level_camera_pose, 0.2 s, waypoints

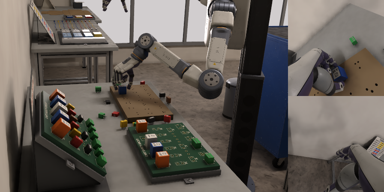R -144 227 1931, 0 100 0, -99 0 17, 96, tips 15 -12 123, 21 106 124, 4 106 125, -13 107 122, -28 104 102. L -76 503 1476, 0 100 0, 96 0 27, 25, tips 15 -19 124, 15 -75 125, 6 -43 74, -10 -40 66, -21 -39 59. Base. Camera 554, 1 35 94, 100 -4 0
R464557733500600500401500517096t500500500i500500500m500500500r500500500l500500500 L481626619500600500596500527025t500500500i500500500m500500500r500500500l500500500 B500500500

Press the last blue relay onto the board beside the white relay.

L481626619500600500596500527019t500495500i500504500m500499499
